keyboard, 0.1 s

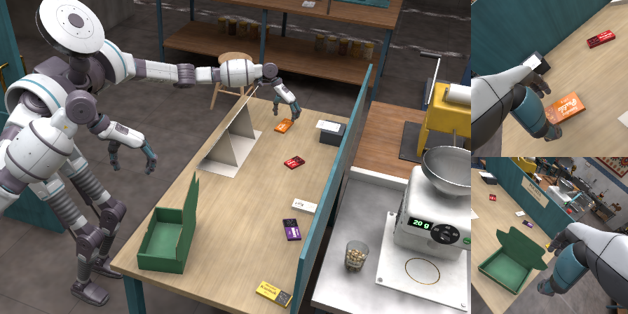R -290 891 1137, 0 100 1, 100 0 0, 76, tips 21 10 154, 30 106 155, 6 107 155. L 303 1287 2110, 2 100 -2, -85 3 52, 84, tips 21 -6 153, 30 -110 154, 6 -110 154. Base. Camera 2135, 2 60 80, 100 -3 0

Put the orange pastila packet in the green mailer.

L> d2 f11 x1 thumb 0 -1 0 index 0 1 0 middle 0 2 0
